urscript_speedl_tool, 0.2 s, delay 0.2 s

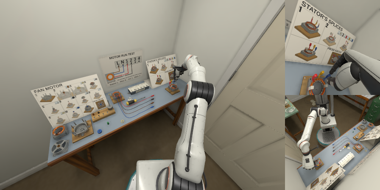R 342 542 848, 1 100 6, -2 -6 100, 4, tips 21 48 177, 23 80 179, 9 64 89, -15 61 79, -31 59 72. Base. Head -1 42. Camera 665, 0 67 74, 100 0 0

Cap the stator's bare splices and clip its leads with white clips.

speedl(in_tool([0.025, -0.100, -0.160, 0.00, 0.00, 0.00]), a=5)
rq_move(196)
set_thumb([-0.001, -0.054, 0.000])
set_index([0.002, 0.039, -0.002])
set_middle([0.000, -0.005, 0.033])
set_ring([0.001, -0.006, 0.030])
set_little([-0.001, -0.004, 0.021])
set_base([0.000, 0.000, 0.00])
set_head([0.00, 0.00])
